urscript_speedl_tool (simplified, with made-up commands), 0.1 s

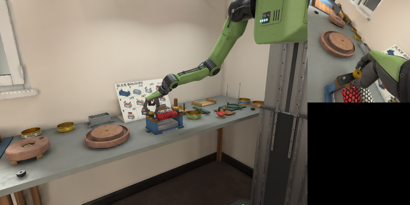R -29 313 1007, -9 99 9, -95 -11 29, 31, tips 15 24 125, 24 70 126, 6 70 125, -10 40 65. Base. Camera 438, -1 25 97, 100 5 0

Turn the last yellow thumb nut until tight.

speedl(in_tool([0.000, 0.000, 0.000, 0.00, 0.00, 0.00]), a=5)
rq_move(177)
set_thumb([0.008, 0.027, -0.001])
set_index([0.000, -0.022, 0.004])
set_middle([0.000, -0.014, 0.010])
set_ring([0.000, 0.000, 0.000])
set_base([0.000, 0.000, 0.00])
